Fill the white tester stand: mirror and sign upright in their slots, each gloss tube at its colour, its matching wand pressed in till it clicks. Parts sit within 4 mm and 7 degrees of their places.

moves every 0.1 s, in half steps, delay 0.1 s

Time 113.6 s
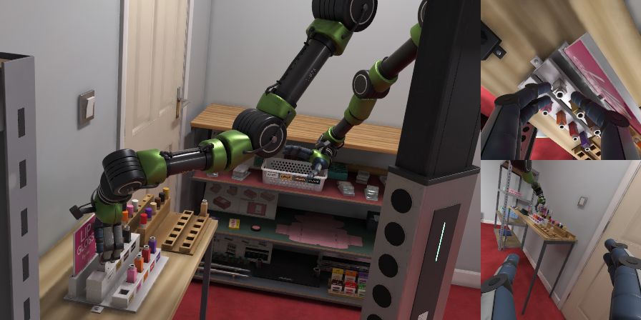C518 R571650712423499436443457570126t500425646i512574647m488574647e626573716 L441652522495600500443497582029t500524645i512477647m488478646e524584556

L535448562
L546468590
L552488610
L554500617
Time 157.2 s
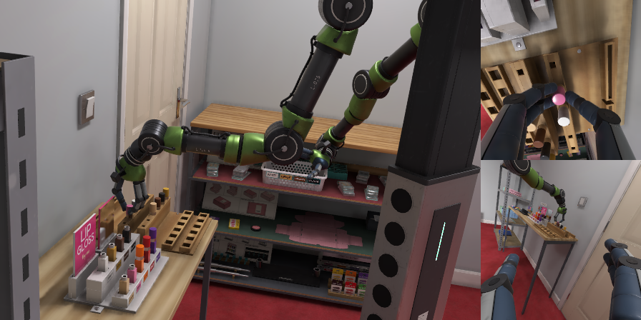C518 R571650712423499436443457570126t500425646i512574647m488574647e626573716 L440659600500600500410499544009t500513645i512486647m488487646e542598589

L502474498t500486494i500513495m500512495
L502450500
L502430500i500513494m500513495
L503420495t500485493
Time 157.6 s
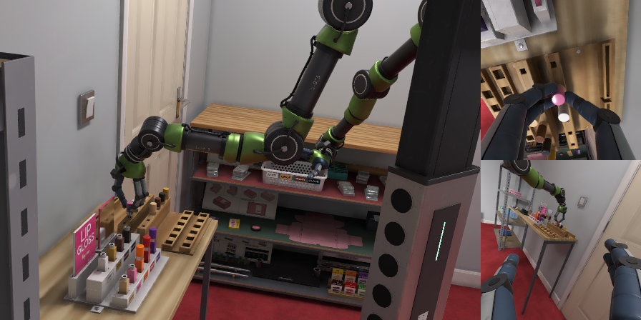C518 R571650712423499436443457570126t500425646i512574647m488574647e626573716 L440655600500600500410499544008t500512644i512487646m488487646e542598589

L513418478500498500500t500484493i500514494m500514495
L524426454500496500500t500481491i500516493m500515493
L539448422500492498500t500480490i500517493m500517493
L547470396500488498500i500517492
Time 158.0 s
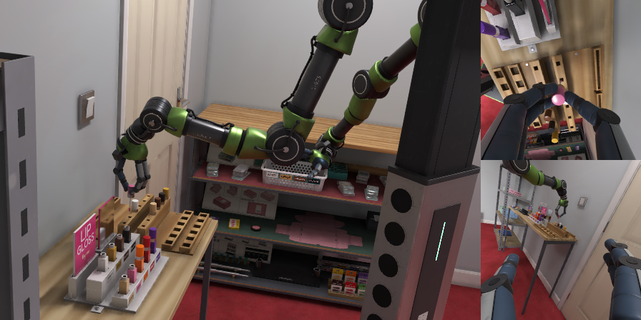C518 R571650713423499436443457570126t500425646i512574647m488574647e626573716 L441641596499600500410499543008t500512644i512487646m488487646e543598588

L549486380499486496500
L542492375499484496500
L536494373497482496500
L532492372497482496500
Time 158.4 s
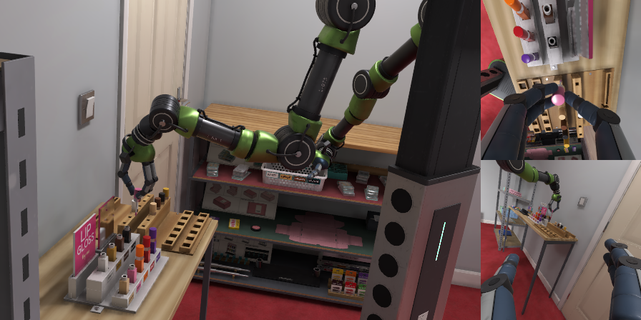C518 R571650712423499436443457570126t500425646i512574647m488574647e626573716 L449637576501600501407500536007t500512644i512487646m488487646e549599584

L532492372497482496500
L529492370497482496500
L525492369497484496500
L519492370497486496500
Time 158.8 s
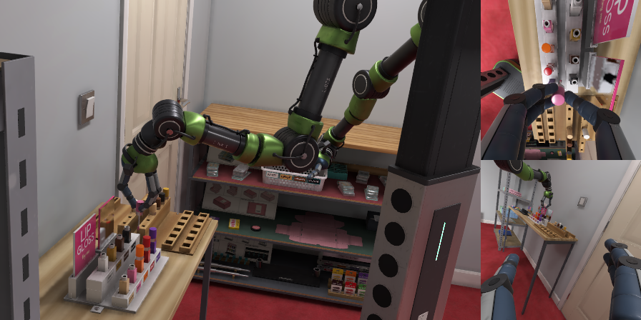C518 R571650712423499436443457570126t500425646i512574647m488574647e626573716 L454636553503600500403502525007t500512644i512487646m488487646e549599580

L510498377497488496500
L502508391500490498500
L499524423
L500536458
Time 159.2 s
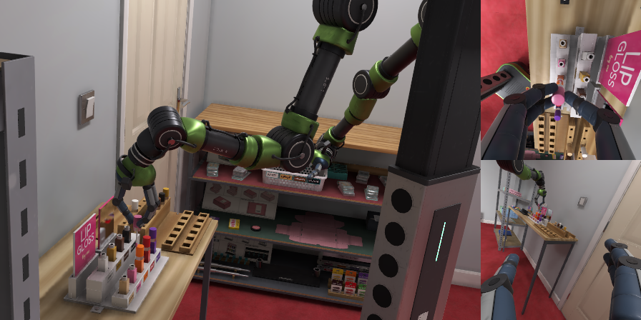C518 R571650712423499436443457570126t500425646i512574647m488574647e626573716 L456636531505600500402505517007t500512644i512487646m488487646e543597572

L502532486
L501516496
L502504500498500500500
hold
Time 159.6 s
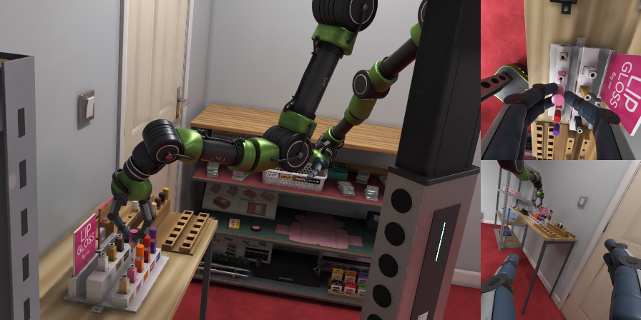C518 R571650712423499436443457570126t500425646i512574647m488574647e626573716 L456642525505600500401505516007t500512644i512487646m488487646e542596570

L504498499
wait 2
L502498500
hold
L502500500
L502506500t500481491m500517492
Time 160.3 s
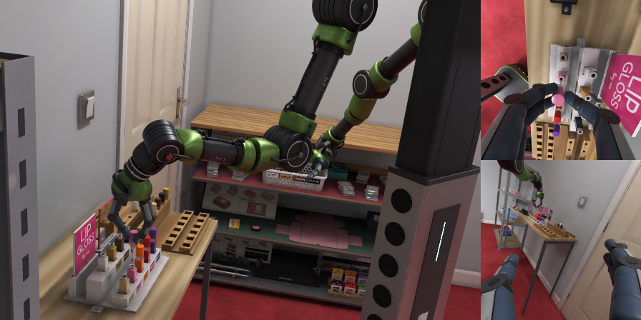C518 R571650712423499436443457570126t500425646i512574647m488574647e626573716 L456642525505600499401505516007t500512644i512487646m488487646e542596570

L502526500
L502546500
L502556500
L502558500
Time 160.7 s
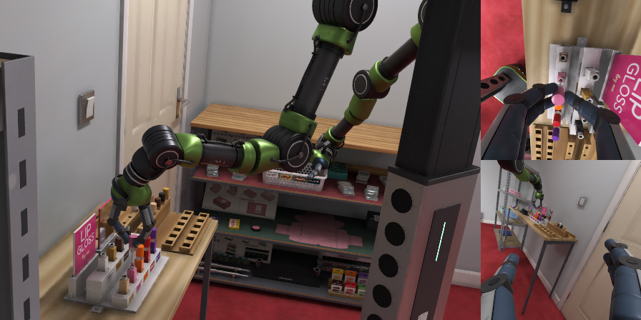C518 R571650712423499436443457570126t500425646i512574647m488574647e626573716 L456646525505600499401505516007t500512644i512487646m488488646e542596570

L502548500
L504536499
L504520499
hold
